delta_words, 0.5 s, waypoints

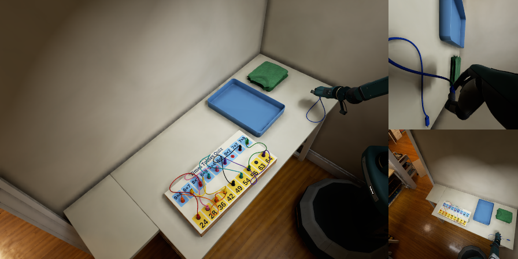R 599 1005 976, 25 70 67, -92 -4 39, 2, tips 17 34 106, 18 58 108, 6 45 63. Base. Camera 1098, -6 79 61, 100 8 0

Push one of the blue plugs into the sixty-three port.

R left 113 up 9 near 72 tipnear 5 ccw 10 tipleft 7 close 2t502518489i503484490m500499500 B500500500
